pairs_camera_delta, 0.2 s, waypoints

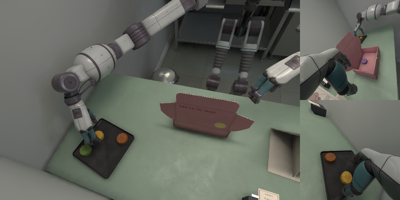R -254 139 807, 15 54 83, 22 80 -56, 78, tips 21 9 153, 30 107 154, 5 107 155. L 415 -28 636, 1 60 80, 91 -34 25, 70, tips 21 -13 153, 30 -103 154, 6 -103 154. Base. Camera 1654, -14 -55 -82

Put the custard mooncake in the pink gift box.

R: position x=+2 y=+17 z=+16 rotation rx=-0.1 ry=-0.2 rz=+0.3 grip=+1 thumb thumb_x=+0 thumb_y=+0 thumb_z=+0 index index_x=+0 index_y=+0 index_z=+0 middle middle_x=+0 middle_y=+0 middle_z=+0 | L: position x=+0 y=-1 z=+0 grip=+1 thumb thumb_x=+0 thumb_y=+0 thumb_z=+0 index index_x=+0 index_y=+0 index_z=+0 middle middle_x=+0 middle_y=+0 middle_z=+0 | base forward=+0 left=+0 turn_left=+0.0
